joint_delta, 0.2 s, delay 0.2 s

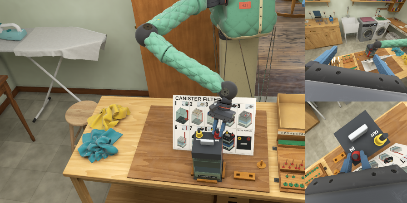R joints 93 47 -109 97 -121 74 96, 892 -340 236, 39 -30 -87, -61 -80 0, 24. L joints 67 39 -26 132 -118 90 26, 664 134 705, 75 -51 -43, -61 -78 -14, 110. Torso joints 809. Base. Camera 1973 -523 1394, -76 -6 -64, 3 99 -14

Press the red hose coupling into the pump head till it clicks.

R493498500495502495498476 L500499499498500500499500 B500500500
